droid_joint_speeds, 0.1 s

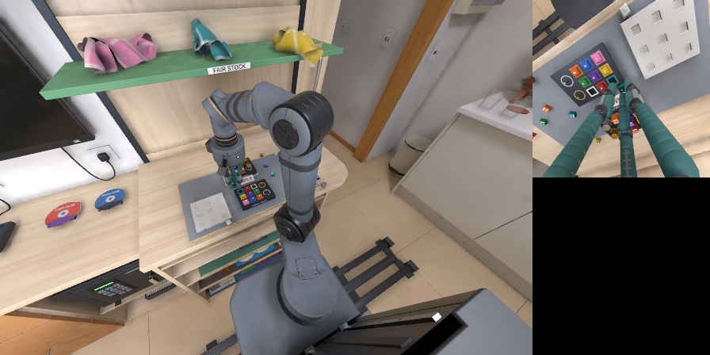R joints 18 -42 0 110 -23 82 -15, 455 66 71, 1 1 -100, -27 96 1, 19. Torso joints 608. Base. Head -24 48. Camera 12 136 581, 61 -28 -74, -41 -91 0

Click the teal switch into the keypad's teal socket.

[0.07, -0.04, -0.13, 0.24, 0.05, -0.13, 0.01, 0.92, 0.000, 0.000, 0.000, 0.00, 0.00, 0.00]
